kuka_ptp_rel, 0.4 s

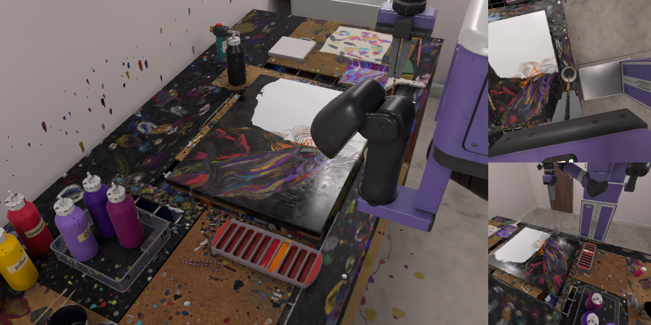R joints 117 105 -61 125 -60 103 -76, 499 -284 351, 0 0 -100, -100 -3 0, 5. Torso joints 440. Camera 376 634 880, 37 -64 -67, -89 -46 -5

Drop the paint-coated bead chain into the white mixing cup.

PTP_REL {A1 0.08, A2 -6.32, A3 -8.20, A4 6.22, A5 -9.21, A6 -4.07, A7 2.05}
GRIP(7.0)
